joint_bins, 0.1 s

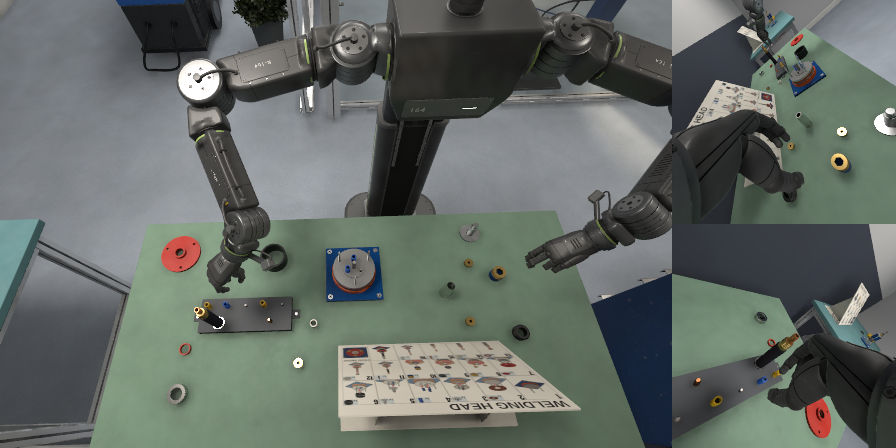R joints 64 83 -87 105 41 -66 95, 455 -506 171, 0 0 -100, 56 -83 0, 13, tips 12 21 105, 12 58 105, 5 36 62, -8 34 56, -18 34 49. L joints 73 71 -90 115 103 -47 -43, 425 216 201, 0 0 -100, -25 97 0, 43, tips 13 -12 104, 20 -68 105, 5 -67 105, -9 -34 56, -18 -32 50. Torso joints 766. Base. Camera 700 -251 936, -46 -1 -89, 3 100 -2

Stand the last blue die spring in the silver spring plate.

128 122 123 114 130 132 131 41 128 128 128 128 128 128 128 128 128 128 128 128 128 128 128 128 128 128 128 128 128 128 137 128 128 128 128 128 128 128 128 128 128 128 128 128 128 128 128 128 128 128
